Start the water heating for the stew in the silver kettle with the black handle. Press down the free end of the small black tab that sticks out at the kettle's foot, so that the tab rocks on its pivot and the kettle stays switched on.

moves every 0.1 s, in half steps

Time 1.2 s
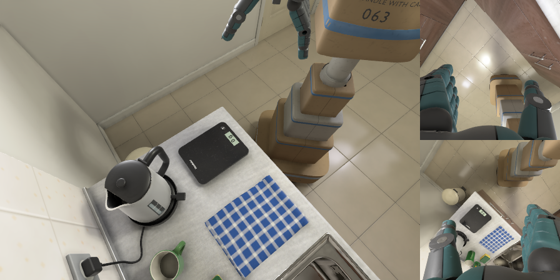C563 R532593370500600499598500483156t500404681i543593684m514593684r486593684l457593684e489560432 L669664260501600500401501517156t500597680i543407683m514407683r486407683l457407683e692623336

R500498507 L502496504
Rt500509504i500495502m500495502r500495502l500495502
Rt500546513i500477509m500477509r500477509l500477509
Rt500589510i500449513m500449513r500449513l500449513
Rt500623489i500438511m500438511r500438511l500438511 L503498502
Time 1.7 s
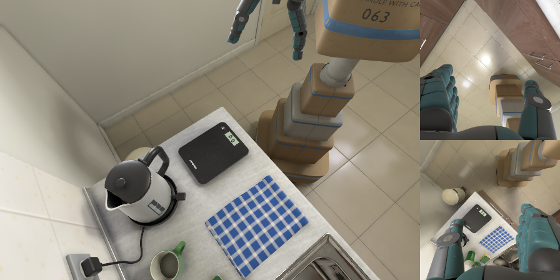C563 R532593370500600500598500483115t500432691i543573691m514573691r486573691l457573691e489560432 L669664260501600500401501517156t500597680i543407683m514407683r486407683l457407683e692623336

Rt500616471i500443504m500443504r500443504l500443504
Ri500465500m500465500r500465500l500465500
Rt500541479i500489499m500489499r500489499l500489499
Rt500518490i500493499m500498500r500498500l500493499
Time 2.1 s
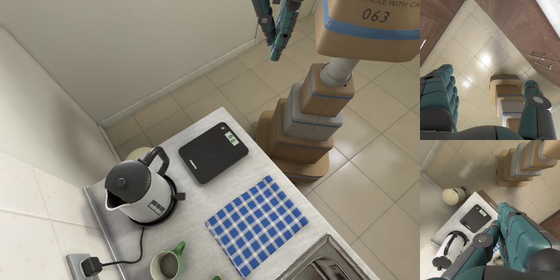C563 R532593370500600500599500483000t500518682i543530697m514530697r486530697l457530697e489561431 L669664260501600500401501517156t500597680i543407683m514407683r486407683l457407683e692623336

Rt500513491i500482491m500480491r500480491l500482491
Rt500496496i500479472m500479474r500479474l500479472
Rt500485497i500478454m500481454r500481454l500478454
Rt500484498i500483453m500486455r500486455l500483453
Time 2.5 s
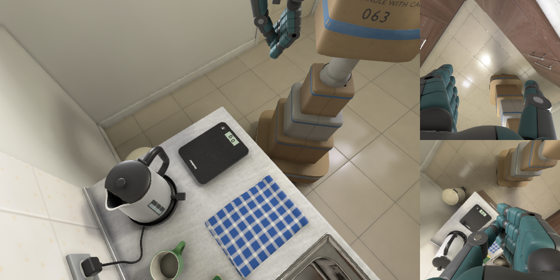C563 R532593370500600500599500483000t500519678i543528684m514528684r486528684l457528684e489561431 L669664260501600500401501517156t500597680i543407683m514407683r486407683l457407683e692623336

Rt500482501i500480462m500484467r500484467
Rt500481507i500478472m500481473r500481473l500478472
Rt500483508m500482479r500482479
Rt500481511m500488483r500488483
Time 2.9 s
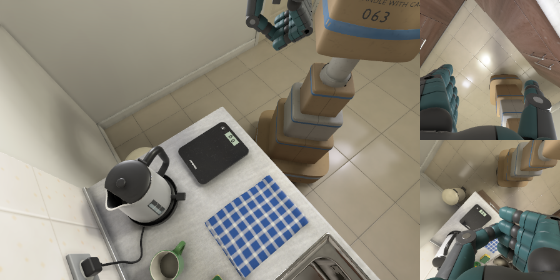C563 R532592370500600500599500483000t500517667i543528662m514528662r486528662l457528662e489561431 L669664260501600500401501517156t500597680i543407683m514407683r486407683l457407683e692623336

R493508496497502501500t500488506m500495491r500495491
R480522479495504501500t500494503i500493495m500499496r500499496l500493495
R466538459491506504500m500497498r500497498
R457550444488508504500t500499502m500497498r500497498
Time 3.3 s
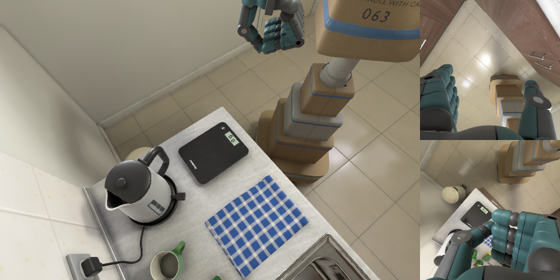C563 R529596366499600497598500481000t500501676i543514647m514514647r486514647l457514647e488565430 L669664260501600500401501517156t500597680i543407683m514407683r486407683l457407683e692623336

R452556436486510503500
R451558434485510505500t500500502m500499499r500499499
R453556435484510507500t500500502
R455556436483512509500t500499502
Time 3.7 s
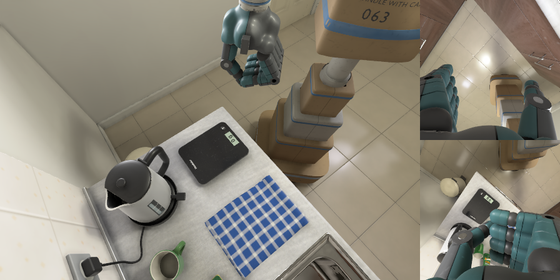C563 R518609350497599488597500474000t500500678i543510646m514510646r486510646l457510646e487581424 L669664260501600500401501517156t500597680i543407683m514407683r486407683l457407683e692623336

R453556435483512509500t500499502
R453556435484512507500
R453558435481512508500t500500501m500499499r500499499
R452558432481512508500
